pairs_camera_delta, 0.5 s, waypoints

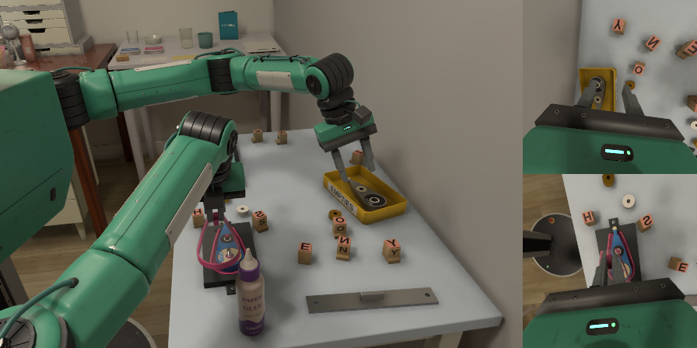R -88 77 776, -3 65 76, 99 -9 12, 10. L 201 -8 846, 35 85 39, -93 37 2, 48. Base. Camera 560, -2 -86 -51

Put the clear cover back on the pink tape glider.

R: position x=+12 y=-2 z=+42 rotation rx=+0.4 ry=+0.1 rz=-0.2 grip=-2 | L: position x=+0 y=+0 z=+0 | base forward=+0 left=+0 turn_left=+0.0
